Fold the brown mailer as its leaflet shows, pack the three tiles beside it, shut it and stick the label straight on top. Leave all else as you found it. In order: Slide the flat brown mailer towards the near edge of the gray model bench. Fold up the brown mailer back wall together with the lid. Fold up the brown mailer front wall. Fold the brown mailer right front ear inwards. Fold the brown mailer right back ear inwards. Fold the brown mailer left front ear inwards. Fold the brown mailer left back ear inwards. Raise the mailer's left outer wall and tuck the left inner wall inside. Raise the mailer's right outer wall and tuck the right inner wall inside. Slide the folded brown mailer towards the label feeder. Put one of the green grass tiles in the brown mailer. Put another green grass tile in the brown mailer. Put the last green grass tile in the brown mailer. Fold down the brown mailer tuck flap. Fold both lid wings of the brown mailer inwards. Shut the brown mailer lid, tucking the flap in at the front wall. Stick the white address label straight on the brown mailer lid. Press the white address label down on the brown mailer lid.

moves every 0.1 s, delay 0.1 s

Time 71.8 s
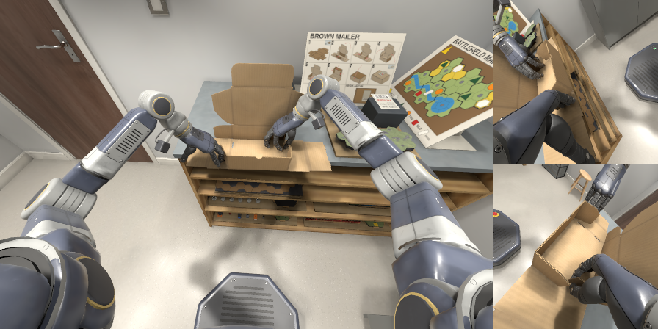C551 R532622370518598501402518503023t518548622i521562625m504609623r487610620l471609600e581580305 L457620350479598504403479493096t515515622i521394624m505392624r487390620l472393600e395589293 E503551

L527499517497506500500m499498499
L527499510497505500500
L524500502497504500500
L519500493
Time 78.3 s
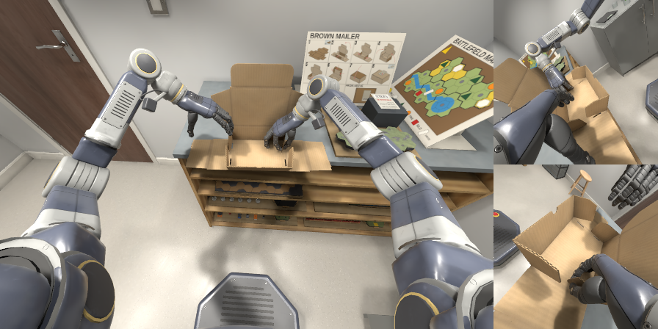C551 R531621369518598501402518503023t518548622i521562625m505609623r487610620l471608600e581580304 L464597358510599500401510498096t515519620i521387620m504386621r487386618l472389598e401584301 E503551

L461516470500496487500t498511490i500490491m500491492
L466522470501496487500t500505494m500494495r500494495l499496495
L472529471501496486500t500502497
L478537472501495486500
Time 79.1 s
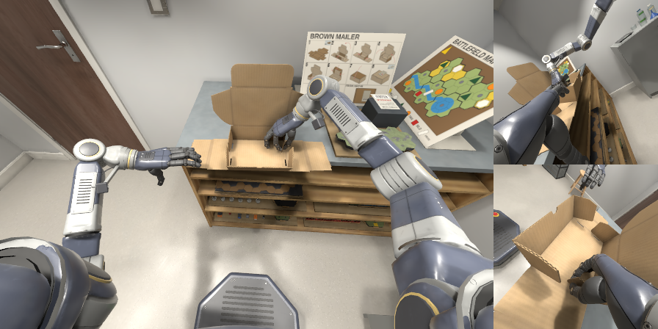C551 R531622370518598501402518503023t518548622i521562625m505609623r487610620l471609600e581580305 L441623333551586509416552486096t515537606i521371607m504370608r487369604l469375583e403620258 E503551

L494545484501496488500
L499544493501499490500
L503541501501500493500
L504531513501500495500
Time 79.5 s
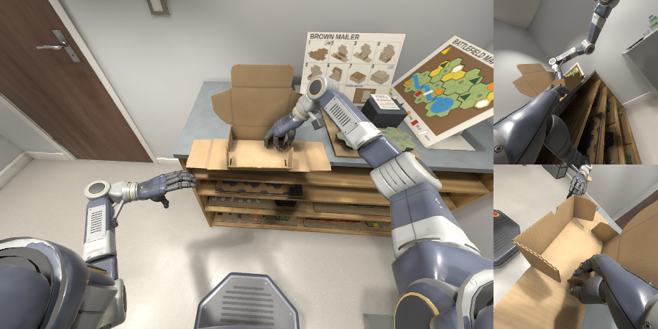C551 R531622370518598501402518503023t517548622i521562625m504609623r487610620l471609600e581580305 L439643326566573515429568484096t515537606i521371607m504370608r487369604l469375583e415627249 E503551

L504520524501499497500
L504510535
L504503539
L503499526500499501500
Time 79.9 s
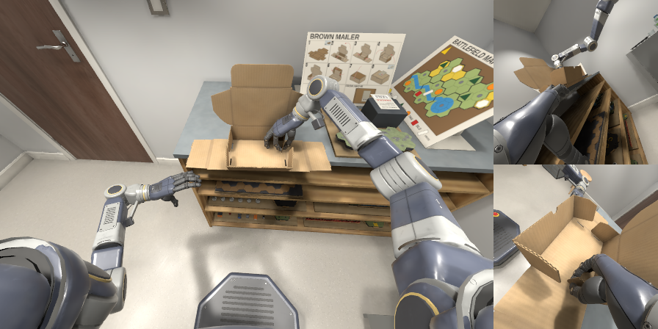C551 R531622370518598501402518503023t518548622i521562625m505609623r487610620l471609600e581580305 L441653336570569517433572484096t515537606i521371607m504370608r487369604l469375583e412625258 E503551

hold
L500499500
hold
L500498499t500496504i500504504m500504504r500504504l501503504
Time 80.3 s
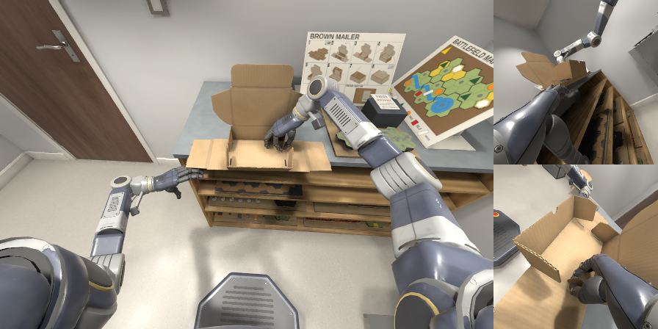C551 R531622370518598501402518503023t518548622i521562625m505609623r487610620l471609600e581580305 L441653343570570517432572483096t515537606i521371607m504370608r487369604l469375583e410622263 E503551

L499487499t500488509i500512510m500512510r500512510l503510511e496499497
L498476500t500488510r500512510e494499495
L496471500500498501500t500490507i500512509m500512509r500512509l502511510e496499495
L496469501499497501500t500494504i500511508m500512508r500512508l500512509e498500494
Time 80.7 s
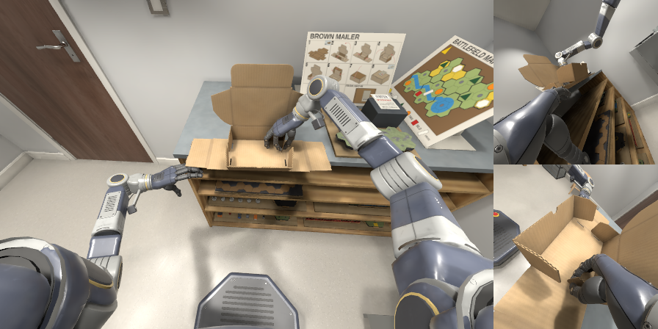C551 R531621370518598501402518503023t518548622i521562625m505609623r487610620l471609600e581580305 L441647343570570517432572483096t515528613i521380615m504379616r487378612l472382592e409622262 E503551

L497469502499495502500t500496502i500511507m500512507r500512507l500511508e498500494
L497470503499494503500t500496502i500513506m499512504r500513505l500510507e497500494
L499470503498494502500t500496502i500515504m499512502r500513502l500509506
L501470503497493502500t500494504m499506500r500510501
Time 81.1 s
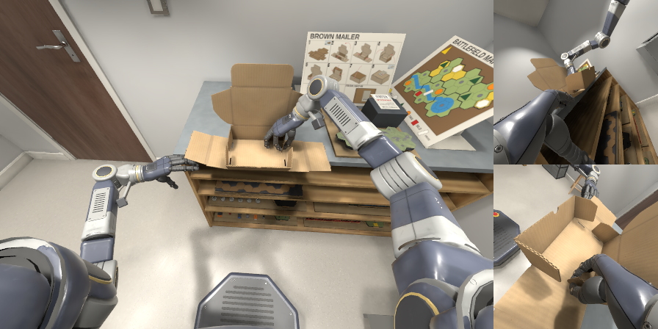C551 R531622370518598501402518503023t518548622i521562625m504610623r487610620l471609600e581580305 L439634344566573521431569478096t515521618i521393623m505394625r487393621l472395602e408622259 E503551

L504471502497493501500t500492504m499505500r500505500l500501501
L507472501497494500500t500491504r500502500l500502501
L511473499496494500500t500490503i500499500m499500500
L514474498496493500500t500493502i500504501m500501500
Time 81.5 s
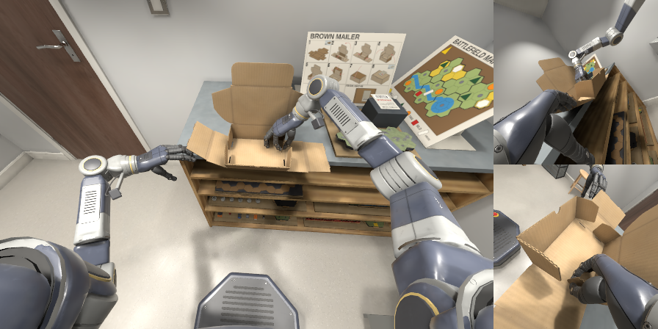C551 R531621370519598501402519504023t518548622i521562625m503610623r487610620l471608600e581580305 L440621345562575524432566468093t515512623i521403626m504404625r488402622l472401605e408622257 E503551

L517476497497493499500t500481504i500510501m500504500e502502495
L520477497497493498500t500476504i500514501m500506500
L523479496497493498500t500482503i500508501m500503500
L524482495497493498500t500509498i500491499m500494500
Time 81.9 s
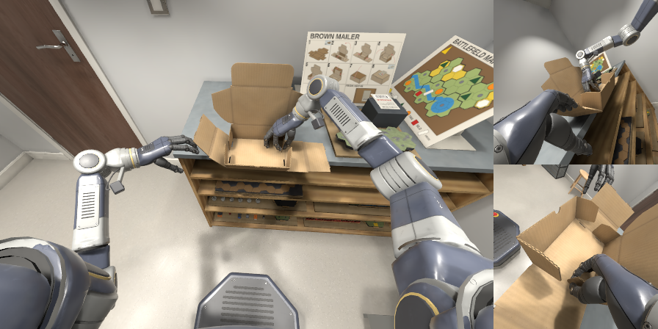C551 R531621370518598501402518504023t518548622i521562625m503610623r487610620l471609600e581580305 L447611344560576526437565457069t515495627i521412627m504409626r488403622l472403606e409623255 E503551

L525485495497494497500t500515497m500491500
L526487496498494496500m500490499
L527490496499494495500t500506498m500493499
L528492496500494495500t500502499
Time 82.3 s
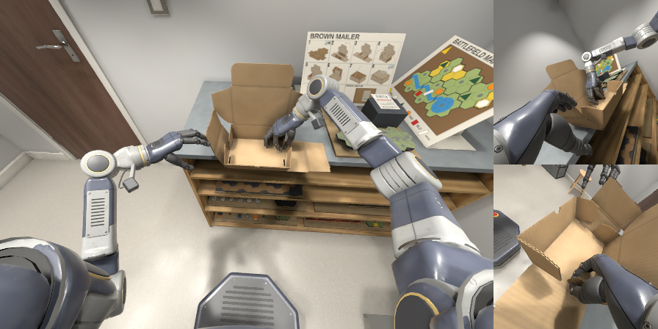C551 R531621370518598501402518504023t518548622i521562625m503610623r487610620l471608600e581580305 L458604342560574529445565448082t515501626i521404626m504404626r488403622l472403606e414626253 E503551

L529495496501494494500m501497500
L529498496501493494500
L529501495501493494500m501499500
L529503495501493495500m501500500
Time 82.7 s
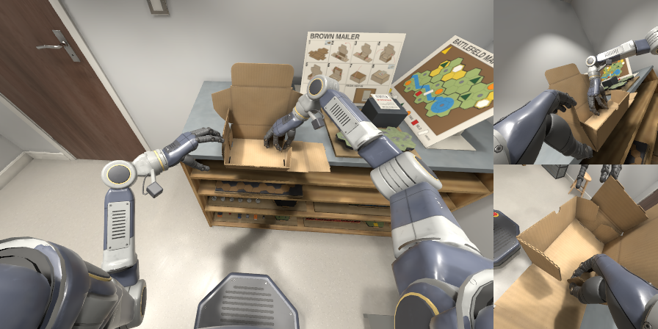C551 R531621370518598501402518504023t518548622i521562625m503610623r487610620l471608600e581580305 L471601341563569535456570443086t515503625i521403626m504400625r488403622l472403606e426631249 E503551

L528506495501492497500m500501500
L525508495500493498500m501501500
L516506496m501501500
Lm501502501
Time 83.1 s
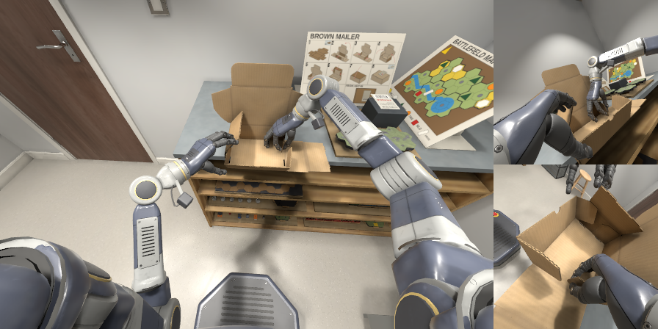C551 R531621370518598501402518504023t518548622i521562625m503610623r487610620l471608600e581580305 L482603340563565544468573439086t515503625i521403626m503401625r488403622l472403606e448633240 E503551

L500501500500500501500
Lm501503501
hold
Lm500503500
